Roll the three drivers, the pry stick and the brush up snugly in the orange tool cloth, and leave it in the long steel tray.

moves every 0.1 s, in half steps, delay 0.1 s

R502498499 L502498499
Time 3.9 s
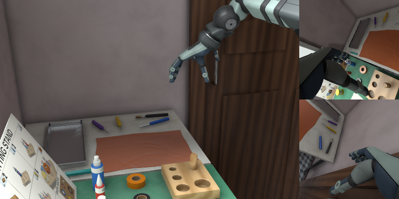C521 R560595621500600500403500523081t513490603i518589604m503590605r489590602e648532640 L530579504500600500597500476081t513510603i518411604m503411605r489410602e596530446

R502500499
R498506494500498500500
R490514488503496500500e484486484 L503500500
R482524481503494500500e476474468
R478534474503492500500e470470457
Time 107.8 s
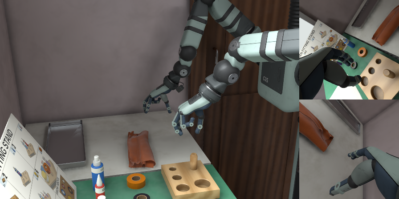C521 R510641592499600500401499516081t512490603i520586605m506589605r492534555e557529606 L531612486499600500600501502036t513485604i520436606m506436605r492466555e603542441

hold
L501498502
hold
hold
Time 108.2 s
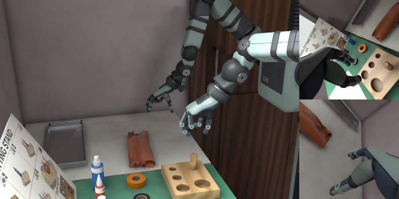C521 R511641593500600500402500518081t512490603i520586605m506589605r492534555e557529606 L533612484500600500600500502036t513485604i520436606m506436605r492466555e604542441

hold
L504498502
hold
hold
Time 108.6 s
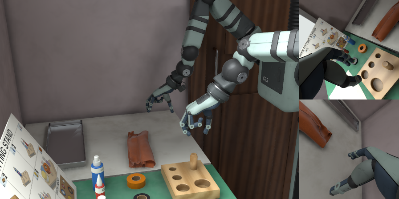C521 R511641593500600500402500518081t512490603i520586605m506589605r492534555e557529606 L533612484500600500600500502036t513485604i520436606m506436605r492466555e605542441

hold
B501500503
B504499513
B510498530
B516497548
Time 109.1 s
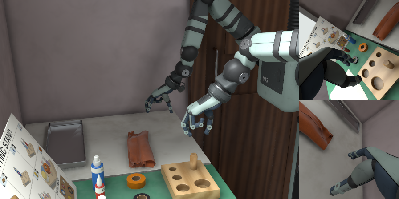C521 R508641588499600500401499514081t512490603i520587605m506589605r492534555e553529602 L535611481500600499600500506036t513485604i520436606m506436605r492466555e607542440

B521497561
R500500500 L499500498 B523497567
B523497568
B522497564
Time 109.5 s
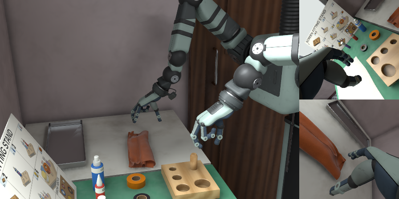C521 R495641562500600500400500495081t512490603i520587605m506589605r492534555e537529585 L540612462500600500597500524036t513485604i520436606m506436605r492466555e620542435

B518498553
B513498537
B506499520
hold
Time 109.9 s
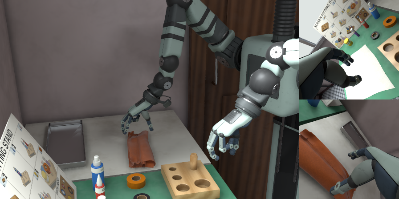C521 R489641545500600500401500484081t512490603i520587605m506589605r492534555e528528573 L546612450500600500594500535036t513485604i520436606m506436605r492466555e628542433

L502496506500500500500
L503498503
hold
hold
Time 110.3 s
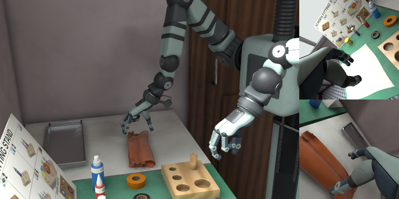C521 R490641546499600500401499484081t512490603i520588605m506589605r492534555e528529573 L546611451500600500594500535036t513485604i520436606m506436605r492466555e628542433

hold
hold
hold
hold
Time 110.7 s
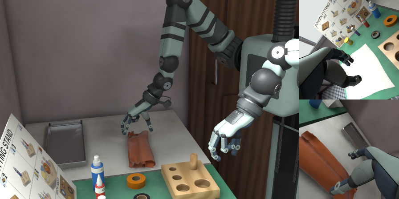C521 R490641546500600500401500484081t512490603i520588605m506589605r492534555e528529573 L546612451500600500594500535036t513485604i520436606m506436605r492466555e628542433

hold
hold
hold
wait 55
R500522500
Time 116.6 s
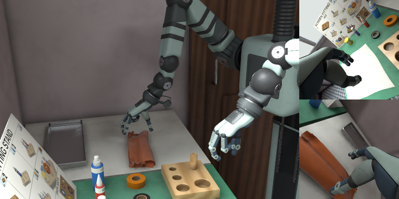C521 R489641546500600500401500484081t512490603i520588605m506589605r492534555e528529573 L546612451500600500594500535036t513485604i520436606m506436605r492466555e628542433

R499546498
R499556498
R499550498
R501544502
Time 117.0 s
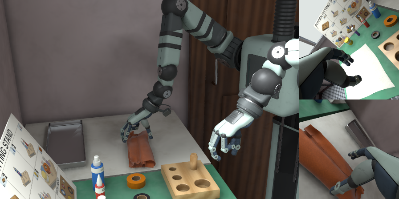C521 R489651545500600500401500484081t512490603i520588605m506589605r492534555e523536568 L546612451500600500594500535036t513485604i520436606m506436605r492466555e628542433

R503538503500500500500
R503524503
hold
hold
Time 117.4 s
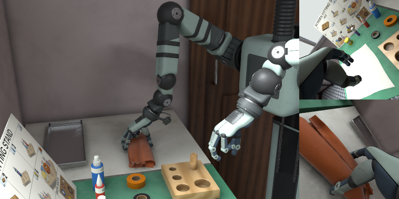C521 R489657545500600500401500484081t512490603i520588605m506589605r492534555e520541566 L546612451500600500594500535036t513485604i520436606m506436605r492466555e628542433

hold
Rt500508501i500497500m500496500
Rt500511501i500493500m500493500
R498500501t500513501i500491500m500490500
Rt500512500i500491499m500489500
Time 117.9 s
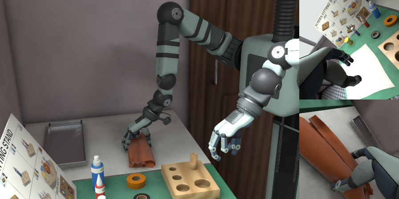C521 R489657545500600500401500484069t513499604i520580606m506582605r492534555e520541566 L546612451500600500594500535036t513485604i520436606m506436605r492466555e628542433

Rt500512500i500492499m500489500
R501498502t500513500i500491500m500489500
Rt500513500i500489500m500489500
Rt500513500i500488500m500488500
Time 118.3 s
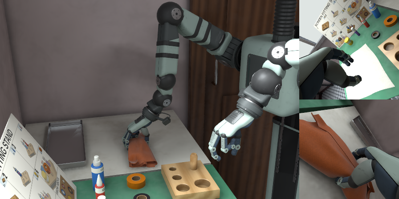C521 R489657545500600500401500484047t512511605i520571605m506570605r492534555e520541566 L546612451500600500594500535036t513485604i520436606m506436605r492466555e628542433

Rt500499500i500488500m500494500
Rt500503500i500499500m500499500
Rt501511499i500498500m499497499r500500498
Rt501518498i499496499m499495498
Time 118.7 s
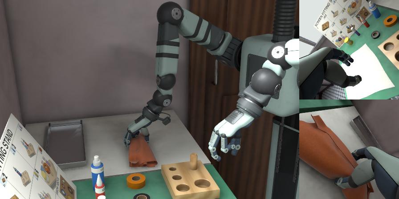C521 R489657545500600500401500484046t512509605i520568606m506568606r492534555e520541566 L546612451500600500594500535036t513485604i520436606m506436605r492466555e628542433

Ri499494499r500500497
Rt501516497i499493499m500493498
Rt501516498r500500498
Rt501514498i500493500m500492499r500500498
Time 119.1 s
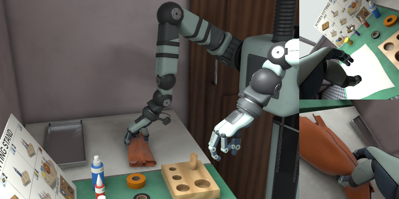C521 R489656545500600500401500484032t513520603i519564605m505564604r492534552e520541566 L546612451500600500594500535036t513485604i520436606m506436605r492466555e628542433

Rt501510498i500494499m500493499r500500498
Ri500493499r500500498
Rt501511498i500493499m500493499r500500498
Rm500493499r500501498
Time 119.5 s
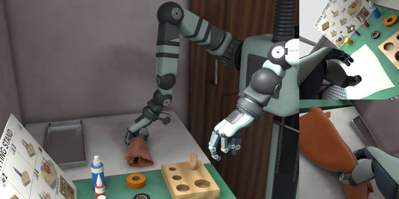C521 R489656545500600500401500484030t513520604i520562605m505563604r492534550e520541566 L546612451500600500594500535036t513485604i520436606m506436605r492466555e628542433

Rr500501498
Rt500512497i499493499
Rm499493498r500501499
Rr500501499
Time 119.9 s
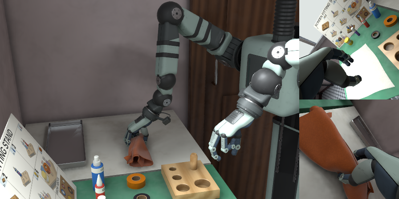C521 R489656545500600500401500484030t513519604i519562605m505562605r492536548e520541566 L546612451500600500594500535036t513485604i520436606m506436605r492466555e628542433

Rt501513497
Rm500493499
hold
hold
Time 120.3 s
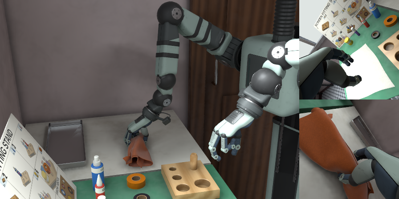C521 R489656545500600500401500484030t513519604i519562605m505562605r492537547e520541566 L546612451500600500594500535036t513485604i520436606m506436605r492466555e628542433

hold
hold
R501486502
R501470502
R498458501m500493498
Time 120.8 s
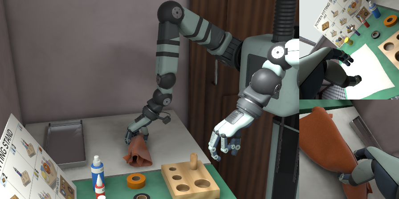C521 R489654545500600500401500484030t513519604i519561605m505562605r492536547e522539567 L546612451500600500594500535036t513485604i520436606m506436605r492466555e628542433

R497450500i500493499
R492442499
R483438501
R470440507499500498500
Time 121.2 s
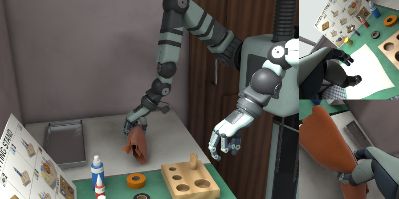C521 R487643545500600500401500484030t513519604i520561605m505561605r492536547e527530572 L546612451500600500594500535036t513485604i520436606m506436605r492466555e628542433

R453450516
R434468527500498500500
R419484537
R411494543500498500500
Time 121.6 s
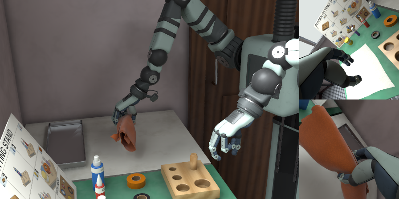C521 R474636549500600500401500483030t513519604i520561605m505561605r492536547e526529581 L546612451500600500594500535036t513485604i520436606m506436605r492466555e628542433

R409498544500496500500
R411498543
R412498542
R413500536498498501500
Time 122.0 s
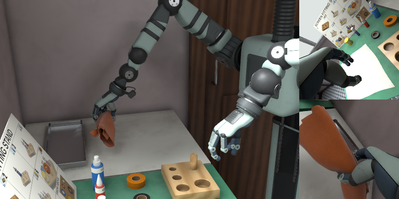C521 R455636558501600500402501481030t513519604i520561605m505561605r492536547e521535588 L546612451500600500594500535036t513485604i520436606m506436605r492466555e628542433

R415506529
R422512516
R433514504501498502500
R444516495
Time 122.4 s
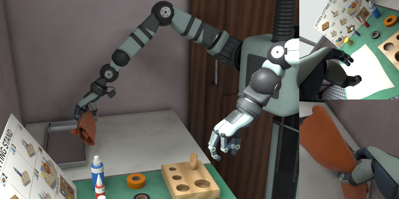C521 R438638561501600500402501480030t513519604i520561605m505561605r492536547e514545587 L546612451500600500594500535036t513485604i520436606m506436605r492466555e628542433

R452516493
R472510495
hold
hold
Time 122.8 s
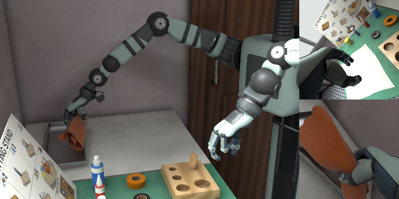C521 R431641560501600500402501479030t513519604i520561605m505561605r492536547e511552585 L546612451500600500594500535036t513485604i520436606m506436605r492466555e628542433

R503496500
hold
hold
hold
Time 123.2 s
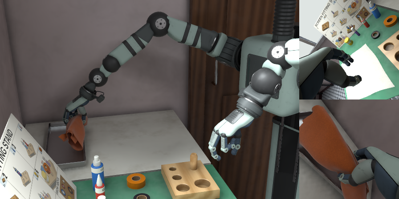C521 R431641560500600500402500479030t513519604i520561605m505561605r492536547e511552585 L546611451500600500594500535036t513485604i520436606m506436605r492466555e628542433

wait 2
R501500502
R490514498500496500500
R479532497500490500500
R473542496500490500500
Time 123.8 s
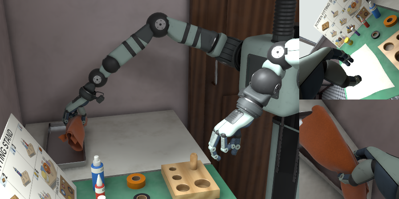C521 R429643560500600500403500478030t513519604i520561605m505561605r492536547e509556584 L546611451500600500594500535036t513485604i520436606m506436605r492466555e628542433

R475542498500492500500
R479536497
R482528497
R482520494
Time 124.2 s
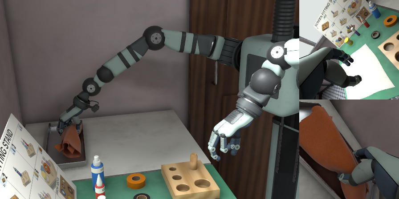C521 R424652559501600500404501473030t513519604i520561605m505561605r492536547e507567582 L546612451500600500594500535036t513485604i520436606m506436605r492466555e628542433

R483514496
hold
R499500498t500514497
R503498500
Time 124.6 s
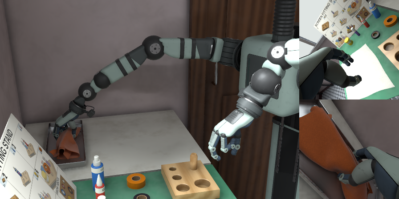C521 R421655558501600500404501473030t513519604i520561605m505561605r492536547e506573581 L546612451500600500594500535036t513485604i520436606m506436605r492466555e628542433

Rm500493498
hold
hold
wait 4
Rt500508500i500499501m499498500r500499501
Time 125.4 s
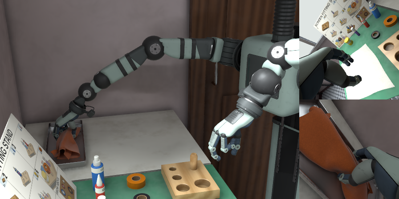C521 R421655558500600500404500473030t513519604i520561605m506561605r492536547e506573581 L546612451500600500594500535036t513485604i520436606m506436605r492466555e628542433

Rt499491502i500510502m500512501r500498505
Rt499476500i500522500m500523500r500499506
Rt500473498i500520499m500523499r500500506
Ri500515498m500514499r500499504
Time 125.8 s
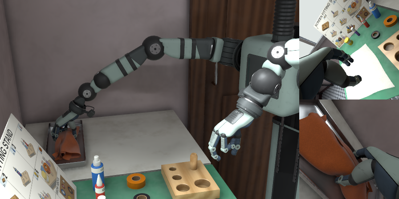C521 R421655558500600500404500473069t512500605i520580606m506581606r492535553e506573581 L546612451500600500594500535036t513485604i520436606m506436605r492466555e628542433

Rt500492499r500499503
Rt500498500
hold
hold
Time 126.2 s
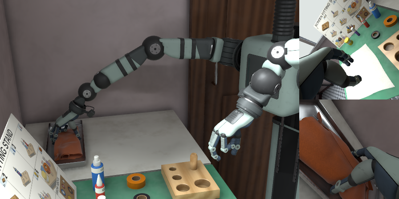C521 R421655558501600500404500473081t513492604i520587605m505586605r492534556e506573581 L546612451500600500594500535036t513485604i520436606m506436605r492466555e628542433

hold
hold
R503496500
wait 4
R503496500
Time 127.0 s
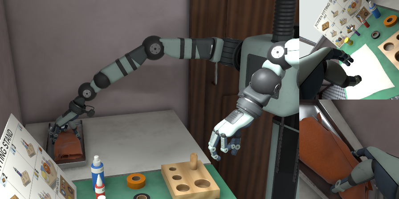C521 R421655558501600500404500473081t513492604i520587605m505586605r492534556e506573581 L546612451500600500594500535036t513485604i520436606m506436605r492466555e628542433

hold
hold
R504496502
R504486502
R504472502
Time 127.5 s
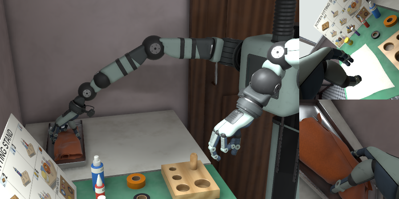C521 R421654558501600500404501473081t513492604i520587605m505586605r492534556e506571581 L546612451500600500594500535036t513485604i520436606m506436605r492466555e628542433

R503454500
R504438502
R514426504
R530424508
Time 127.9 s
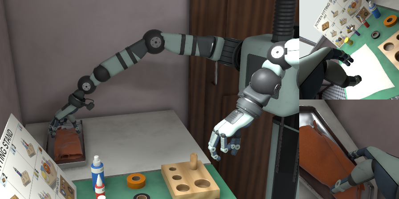C521 R421645558500600500404500473081t513492604i520587605m505586605r492534556e508562582 L546612451500600500594500535036t513485604i520436606m506436605r492466555e628542433

R561422517
R590424524
R607426528
R610428528499500498500e569402555
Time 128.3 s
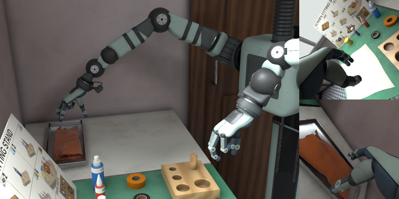C521 R434629562500600500404500473081t513492604i520587605m505586605r492534556e518539590 L546612451500600500594500535036t513485604i520436606m506436605r492466555e628542433

R593438524
R569454518
R539476512
R517490504
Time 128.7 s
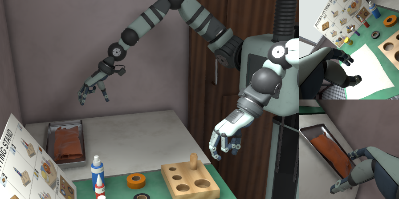C521 R451617567500600500404499473081t513492604i520587605m505586605r492534556e529527598 L546611451500600500594500535036t513485604i520436606m506436605r492466555e628542433

hold
hold
Rt506495499i498500500m498501500r500497499
Rt506487495r500500503
